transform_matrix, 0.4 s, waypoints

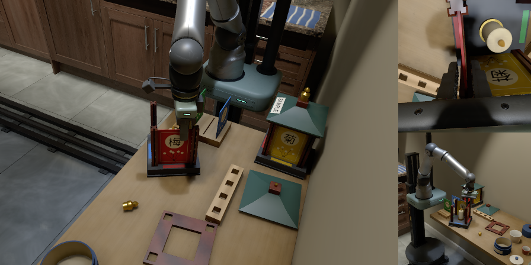R 559 65 150, -1 1 -100, -85 -53 0, 17. Camera 1120 321 686, -71 -27 -65, -41 91 8
matrix: 0.528 -0.849 -0.008 0.559 -0.849 -0.528 0.009 0.065 -0.012 0.002 -1.000 0.150; gripper: 0.017

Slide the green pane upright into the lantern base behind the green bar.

matrix: 0.668 -0.744 -0.008 0.553 -0.744 -0.668 0.008 0.065 -0.011 0.000 -1.000 0.206
